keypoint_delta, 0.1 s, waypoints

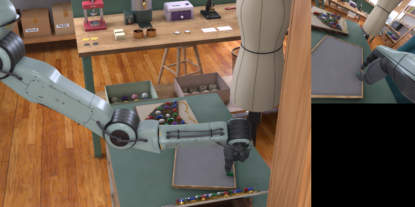R 227 941 1216, -11 99 7, 41 -2 91, 6, tips 20 38 149, 21 74 150, 8 52 90, -13 49 80. Camera 993, -1 49 87, 100 3 0

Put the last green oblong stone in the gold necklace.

R501504497499500493503500501t500499500i500500500m500499499r500500500
